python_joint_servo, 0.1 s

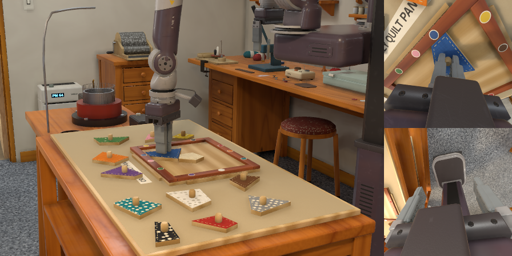R joints -29 19 15 118 0 28 29, 349 -27 1103, 0 0 -100, 0 -100 0, 94. L joints 65 50 32 91 0 7 -43, 212 507 886, 0 0 -100, 38 -93 0, 13. Torso joints 863. Base. Camera -833 1272 1281, 75 -61 -26, -63 -77 0
right.servo_j([-0.508, 0.340, 0.254, 2.051, 0.001, 0.497, 0.508])
right.gripper.move(0.094)
left.servo_j([1.126, 0.873, 0.565, 1.583, 0.006, 0.117, -0.744])
left.gripper.move(0.013)
torso.move(0.863)
base.move(0.000, 0.000, 0.000)

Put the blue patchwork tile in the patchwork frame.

left.servo_j([1.126, 0.874, 0.564, 1.582, 0.002, 0.120, -0.739])
left.gripper.move(0.028)
